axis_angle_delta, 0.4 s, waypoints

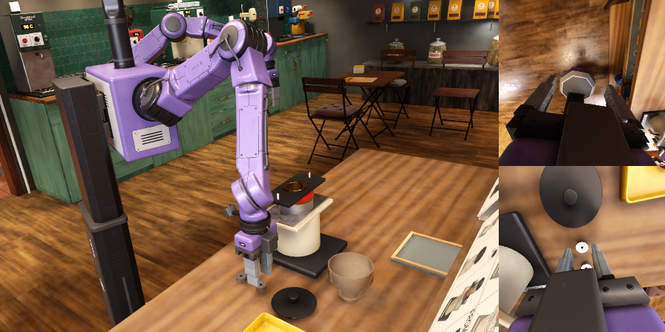R 103 -618 47, 0 0 -100, -94 -34 0, 37. L 586 36 254, 0 0 -100, 0 -100 0, 94. Base. Camera -286 -1295 633, 46 80 -38, 85 -52 -8

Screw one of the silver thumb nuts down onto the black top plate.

right position: 0.0 0.1 -3.1
left position: 0.0 0.0 0.0
